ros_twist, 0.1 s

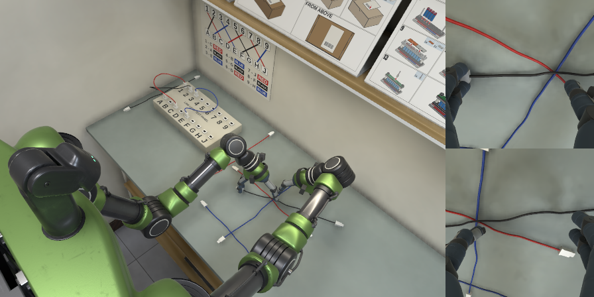R 702 -15 60, -3 11 -99, 36 -92 -12, 119, tips 0 -68 146, 12 69 146, -12 68 146. L 638 107 27, 7 -13 -99, 40 -91 15, 117, tips 0 65 147, 12 -69 146, -12 -69 146. Base. Camera 9 -428 1218, 42 49 -76, 76 -65 0

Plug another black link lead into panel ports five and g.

right_twist: {linear: {x: 0.000, y: 0.000, z: 0.000}, angular: {x: 0.00, y: 0.00, z: 0.00}}
right_gripper: {position: 0.126}
right_thumb: {thumb_x: 0.000, thumb_y: 0.000, thumb_z: 0.000}
right_index: {index_x: 0.000, index_y: 0.000, index_z: 0.000}
right_middle: {middle_x: 0.000, middle_y: 0.000, middle_z: 0.000}
left_twist: {linear: {x: -0.001, y: 0.000, z: -0.038}, angular: {x: 0.00, y: 0.00, z: 0.00}}
left_gripper: {position: 0.126}
left_thumb: {thumb_x: 0.000, thumb_y: 0.019, thumb_z: -0.011}
left_index: {index_x: 0.000, index_y: 0.000, index_z: 0.000}
left_middle: {middle_x: 0.000, middle_y: 0.000, middle_z: 0.000}
cmd_vel: {linear: {x: 0.000, y: 0.000}, angular: {z: 0.00}}
